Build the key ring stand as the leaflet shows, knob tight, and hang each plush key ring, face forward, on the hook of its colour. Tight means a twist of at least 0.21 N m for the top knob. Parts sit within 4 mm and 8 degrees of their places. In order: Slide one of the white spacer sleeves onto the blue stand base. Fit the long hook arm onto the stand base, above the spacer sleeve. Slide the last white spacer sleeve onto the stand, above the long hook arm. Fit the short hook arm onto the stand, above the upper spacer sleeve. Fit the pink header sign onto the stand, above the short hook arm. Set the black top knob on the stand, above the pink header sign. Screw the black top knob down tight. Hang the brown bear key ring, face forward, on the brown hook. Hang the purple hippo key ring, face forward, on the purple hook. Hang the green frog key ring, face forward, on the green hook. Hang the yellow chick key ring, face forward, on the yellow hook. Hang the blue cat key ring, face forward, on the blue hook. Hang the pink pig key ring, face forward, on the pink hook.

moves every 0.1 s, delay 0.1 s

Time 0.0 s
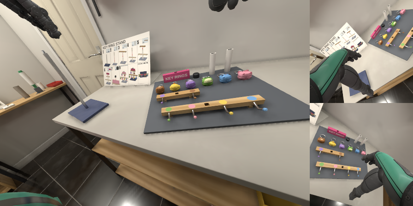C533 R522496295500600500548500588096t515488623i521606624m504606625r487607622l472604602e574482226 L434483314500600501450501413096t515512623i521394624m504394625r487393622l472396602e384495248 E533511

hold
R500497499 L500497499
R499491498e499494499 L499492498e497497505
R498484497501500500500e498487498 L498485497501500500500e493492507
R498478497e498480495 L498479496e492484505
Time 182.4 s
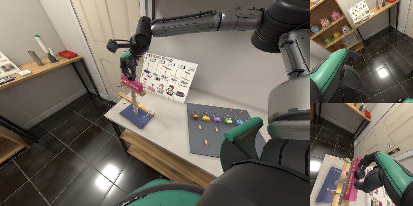C546 R471565361499600502422498562041t515518624i524574625m506575625r490540566l479539559e572508319 L372524232510598518587500450096t515512623i521394624m504394625r487393622l472396602e418518143 E475543

R500501502499457500500e503533509
R500500502499455500500e494543513
R501501501499453500500
R501501501499450500500
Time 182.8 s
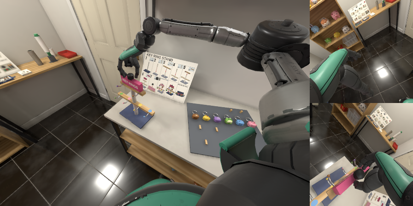C546 R472565361498600500400498509041t515518624i524574625m506575625r490540566l479539559e572519322 L372524232510598518587500450096t515512623i521394624m504394625r487393622l472396602e418518143 E475543

R499500501500447500500
R499501500500447500500
R499500499500453500500
R499500499500464500500
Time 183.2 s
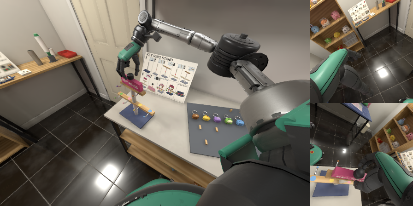C546 R472565361498600498427497432041t515518625i524574625m506575625r490540566l479539559e550528327 L372524232510598518587500450096t515512623i521394624m504394625r487393622l472396602e418518143 E475543

R500500500500476499500
R501500500500489499500
hold
hold
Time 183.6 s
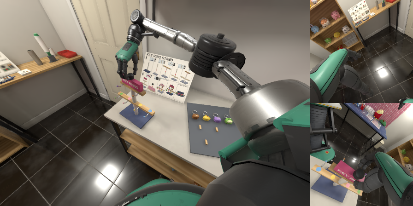C546 R472565361498600497443497418041t515518624i524574625m506575625r490540566l479539559e540528326 L372524232510598518587500450096t515512623i521394624m504394625r487393622l472396602e418518143 E475543

hold
Rt500505500i500496500m500496500
Rm500495500
Rt500505500i500496500m500495500
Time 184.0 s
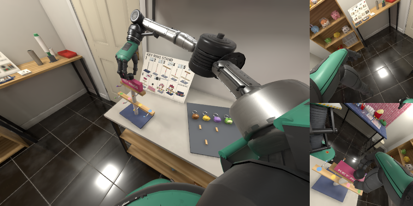C546 R472565361499600498443497418035t515522625i524571625m506572625r490540566l479539559e540527326 L372524232510598518587500450096t515512623i521394624m504394625r487393622l472396602e418518143 E475543

Rt500505500i500496500m500495500
Rt499504500i500496500m500495500
Rt499505500i500496500m500495500
Rt500502500i500496500m500500499
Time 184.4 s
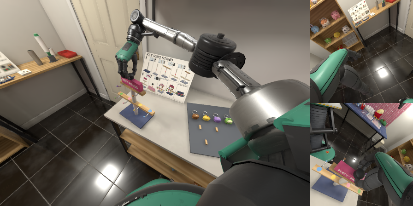C546 R472565361499600498443497418026t515526625i524567625m506567626r490540566l479539559e540527326 L372524232510598518587500450096t515512623i521394624m504394625r487393622l472396602e418518143 E475543

Rt500500499i499498500m500500499
Rt500506499m500497499
Rt501511498i499497499m500494499r500500497l500500498
R500500500500505500500e507497501
R500500500500519500500i500495499m500494499r500500497l501500497e527497503
R500500500500533500500t500510497m500494498r500500497l501501497
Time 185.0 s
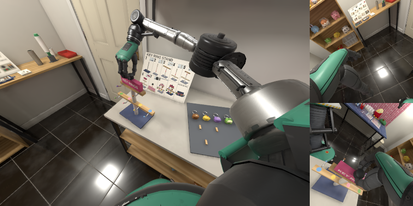C546 R472565361499600498438498422025t515527625i524567625m507567625r490540563l479539557e546527327 L372524232510598518587500450096t515512623i521394624m504394625r487393622l472396602e418518143 E475543

R501500500500545500500t500511497i499495499r500500497
R501500500500551500500t500512497m499493498r500500497l500500498
R500500500500552501500t501513497i499494499r500500497l500500498e549488490
R500500500500551501500l500500498
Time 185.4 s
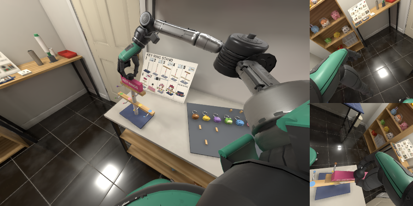C546 R472565361499600499403499478024t515527624i524566625m506567625r490540560l479540554e567525325 L372524232510598518586500450096t515512623i521394624m504394625r487393622l472396602e418518143 E475543

R500500500500548501500r500501497l500501498
R500500499500546501500i499494498l500501498
R500500499500545500500
R500500500499545500500e494479497
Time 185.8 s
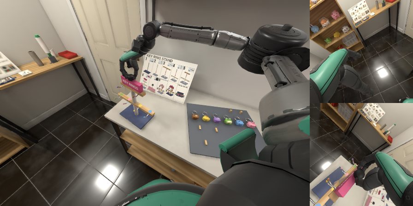C545 R472566361498600501408498539024t515527624i524566626m506567626r490541557l479540552e575520322 L372525233510598518587500450096t515512623i521394624m504394625r487393622l472396602e418519143 E475543

R500500500499547500500m500492497r499501499l500501499
R500500499500550499500
R500500500500553499500e462483504
R500500500500554499500r500502499
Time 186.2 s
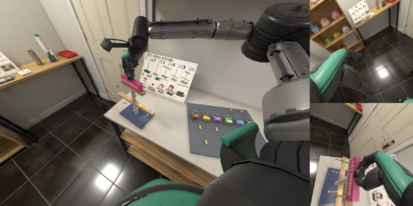C546 R472565361498600502463498593024t515528624i524566625m506567625r490542556l478542551e565510322 L372524232510598518587500450096t515512623i521394624m504394625r487393622l472396602e418518143 E475543

R500500500500555499500e448489502
R500500500500555500500
R500500500500554500500e447499497
R501500500499554500500e448502494
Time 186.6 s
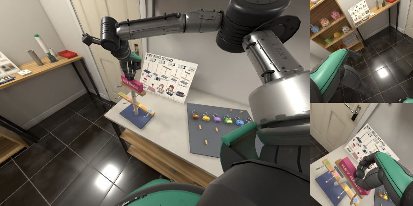C545 R472566361500600503542498591024t515527625i524566625m506566625r490543556l478542551e543508322 L372524232510598518587500450096t515512623i521394624m504394625r487393622l472396602e418518143 E475543

R501500500499553499500e449505491
R501499500500551499500
R501499500500545500500e461511490
R501500500500534500500e468504488
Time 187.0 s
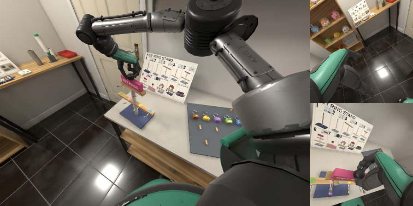C546 R472566361502600501594498535024t516527625i524565625m506566625r490543556l478542551e523511318 L372524232510598518587500450096t515512623i521394624m504394625r487393622l472396602e418518143 E475543

R501499500501522500500e478497488
hold
R501499500500502500500
hold
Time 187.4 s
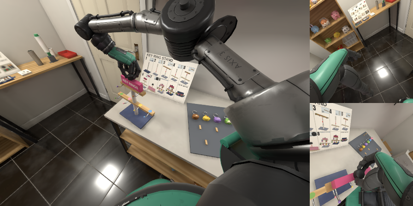C546 R472566361502600501600498509024t516527625i524565625m506566625r490543556l478542551e517511315 L372524232510598518587500450096t515512623i521394624m504394625r487393622l472396602e418518143 E475543

hold
Rt500508498i499497499m500497499
Rt500501500i500499500m500499500
Rt500499500i500501500m500501500
Rt500499500i500502500m500502500
Rt500498500i500503500m500503500
Rt500498500i500503500m500503500
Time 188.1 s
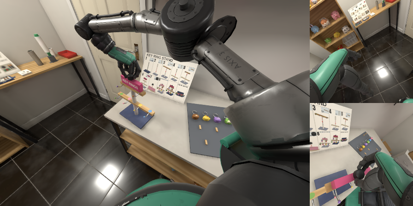C546 R472566361502600501600498509028t515524625i524567625m506568625r490543556l478542551e517511315 L372524232510598518587500450096t515512623i521394624m504394625r487393622l472396602e418518143 E475543

Rt500493499i500507500m500507500r500499502l500499501
Rt500494499r500498506l500498505
Rt500496500r500498504l500498504
Rr500497504l501499506
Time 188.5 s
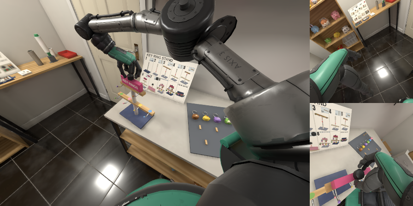C546 R472566361502600501600498509039t515519624i524573625m506574625r490542558l478541552e517511315 L372524232510598518587500450096t515512623i521394624m504394625r487393622l472396602e418518143 E475543

R500500500500493500500r500498504
R500500499500479500500t500501500l501500504
R500499499500466500500l500500502
R501499500500455500500r500500502e536476504
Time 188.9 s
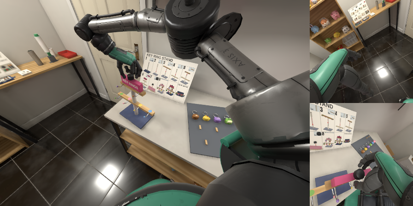C546 R472566361502600501596498529041t515518625i524574625m506575625r490539564l479539558e524506316 L372524232510598518587500450096t515512623i521394624m504394625r487393622l472396602e418518143 E475543

R501499500500449500500
R501500499500447500500r500501501
R500500499500446501500r500501501e550488503
R500500499499446501500
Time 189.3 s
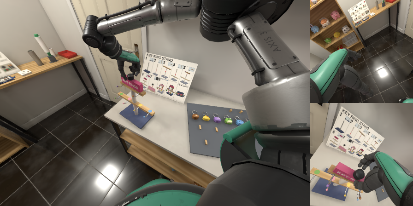C546 R472566361501600503549497587041t515519625i524574625m506575625r490540565l478539559e543499318 L372524232510598518587500450096t515512623i521394624m504394625r487393622l472396602e418518143 E475543

R501500499499447500500e553503502
R501500500500447500500
R501500500500448501500e546514500
R501501500500450501500
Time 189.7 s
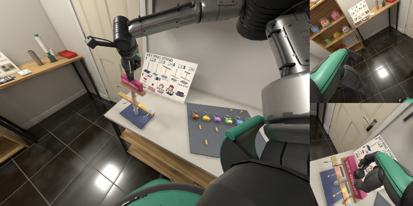C546 R472565361499600502471498596041t515519625i524574625m506575625r490540566l478539559e565502319 L372524232510598518586500450096t515512623i521394624m504394625r487393622l472396602e418518143 E475543

R500500501500452501500
R500500502500455501500
R500500502500457501500
R500500502500456500500e501535510
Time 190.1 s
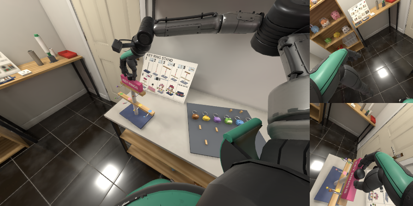C546 R471565361498600502416498554041t515519625i524574625m506575625r490540566l478539559e574512320 L372524232510598518587500450096t515512623i521394624m504394625r487393622l472396602e418518143 E475543

R500500502500454500500e492543513 Le500500500
R501502502499452500500
R501501501499450500500
R500501500500448500500
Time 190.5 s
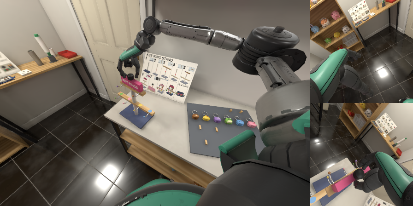C546 R472565361498600499401498488041t515519625i524574625m506575625r490540566l478539559e566526325 L372524232510598518587500450096t515512623i521394624m504394625r487393622l472396602e418518143 E475543

R499500500500448500500
R499500500500454500500
R499500499500465499500e452496498
R500500499501478499500
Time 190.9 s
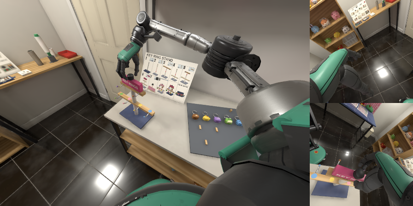C546 R472566361498600497432496426041t515519625i524574625m506575625r490540566l478539559e544528326 L372524232510598518587500450096t515512623i521394624m504394625r487393622l472396602e418518143 E475543

R501499500501490499500
hold
hold
hold
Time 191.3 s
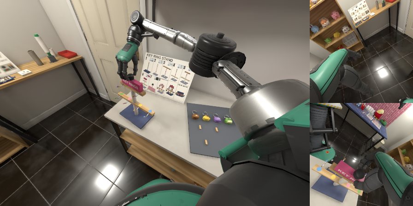C546 R472566361499600498443497418041t515519625i524574625m506575625r490540566l478539559e540527326 L372524232510598518587500450096t515512623i521394624m504394625r487393622l472396602e418518143 E475543

Rt500505500i500495500m500495500
hold
Rt500505500m500495500
R500499500t500505500i500495500m500495500
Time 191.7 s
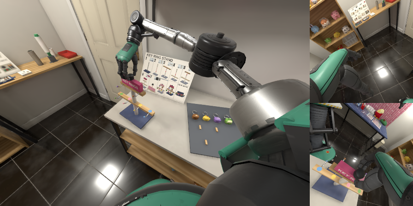C546 R472566361499600498443498418032t515523625i524570625m506570625r490540566l478539559e540527326 L372524232510598518587500450096t515512623i521394624m504394625r487393622l472396602e418518143 E475543

Rt500505500m500495500
Rt500505500i500495500m500495500
Rt500501500i499499500m500499500
Rt500506498i499497499m500498498r500500499
Rt500511497i499495499m500496498r500500497l501500498
Rt501514496i499494498m500494497
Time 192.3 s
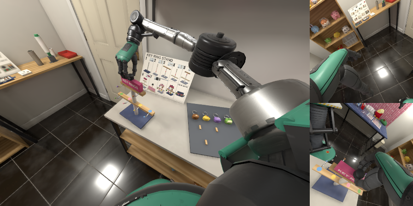C546 R472566361499600498443498418026t515526625i524567625m506567625r490540565l478539559e540527326 L372524232510598518587500450096t515512623i521394624m504394625r487393622l472396602e418518143 E475543

R500500500500506500500m500494498r500500497l501500497
R500500500500520500500i499493498m500493498r500500497e530497502
R500499500500535500500l500500498
R501500500500546501500r500500497l500500498
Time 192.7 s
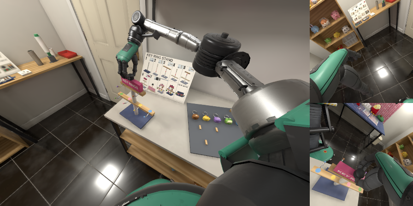C546 R472566361499600498428498431024t516527624i524567625m507567625r490540562l479540556e551526327 L372524232510598518587500450096t515512623i521394624m504394625r487393622l472396602e418518143 E475543

R501500500500551501500
R500500499500553501500r500500497l500501498e548487490
R500500499500552501500
R500499499500548501500m499494498r500501498l500501498
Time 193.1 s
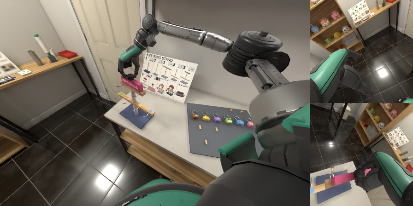C546 R472566361498600500400498499024t515527624i524566625m507566625r490540559l479540554e571522323 L372524232510598518586500450096t515512623i521394624m504394625r487393622l472396602e418518143 E475543

R500500499500546500500
R499500500500545500500e502478494
R499500500500545500500r499501499l500501499
R500500500500547500500
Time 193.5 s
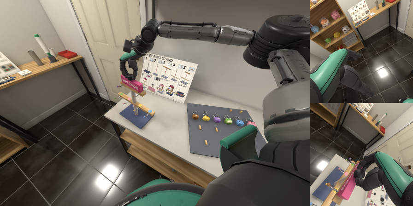C546 R472566361497600501422498562024t515527624i524566625m506566625r491541557l478541552e573513321 L372524232510598518587500450096t515512623i521394624m504394625r487393622l472396602e418518143 E475543

R500500500500551499500e471480502
R500500500500553499500r500502499
R500499500500554499500e451483502
R500499501500555498500
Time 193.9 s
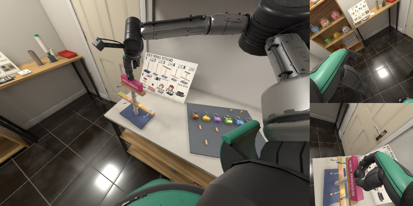C546 R471566361498600502485498599024t515528624i524566625m506567625r490542556l478542551e559506321 L372524232510598517587500450096t515512623i521394624m504394625r487393622l472396602e418518143 E475543

R500499501500555498500
R500499500500554499500e447503498
R501499500500553499500
R501499501500552499500
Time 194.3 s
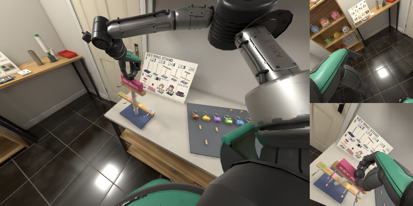C546 R472566361500600502561499579024t515527624i524566625m506566625r490543556l478542551e537507321 L372524232510598518587500450096t515512623i521394624m504394625r487393622l472396602e418518143 E475543

R501499500500551499500e455516492
R501499500500543500500e462510490
R501499500500532500500e470502488
R501499500501519500500
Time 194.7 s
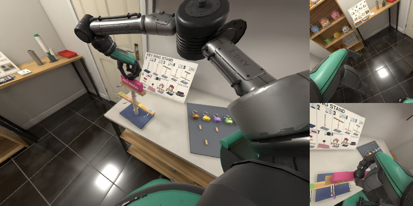C546 R472566361502600500598498522024t515527624i524566625m506566625r490543556l478542551e520511316 L372524232510598517587500450096t515512623i521394624m504394625r487393622l472396602e418518142 E475543

Re492497495
R501499500500501500500
hold
Ri499495499m500495499
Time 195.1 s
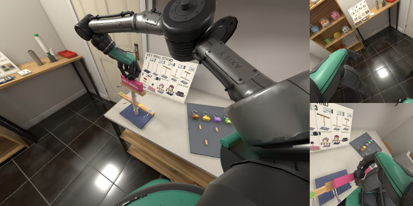C546 R471566361502600501599498511024t515527624i524566625m506566625r490543556l478542551e518511315 L372524232510598518587500450096t515512623i521394624m504394625r487393622l472396602e418518143 E475543

Rt500506499i500498500m500498500
Rt500499500i500501500m500500499
Rm500501500
Rt500499500i500502500m500502500
Rt500499500i500502500m500503500
Rt500497500i500503500m500504500
Rt500494500i500506500m500506500r500499502l500500502
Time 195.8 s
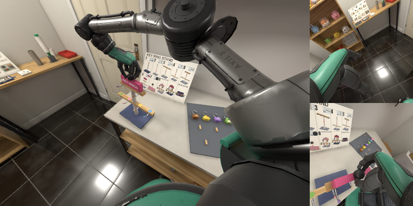C546 R471566361502600501599498511029t515524624i524568625m506568625r490543556l478542551e518511315 L372524232510598518587500450096t515512623i521394624m504394625r487393622l472396602e418518143 E475543

Rr500498506l501498505
Rt500497500i500504500r500498504l500499503
Rm500502500r500497504l501498505
R500499500500491500500r500498503l500499504
